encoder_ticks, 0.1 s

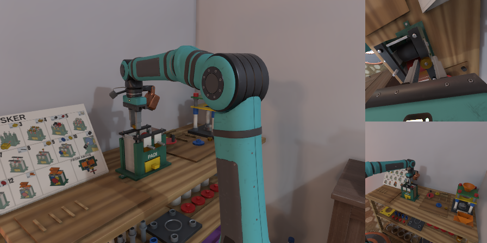R joints 13 4 91 0 85 82, 681 -144 181, -1 0 -100, 100 -9 -1, 34. Base. Camera -149 453 464, 66 -70 -26, -73 -69 0
2198,2092,3086,2050,3017,2983,34,0,0,2048

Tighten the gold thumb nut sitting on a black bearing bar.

2198,2090,3088,2050,3012,2602,34,0,0,2048
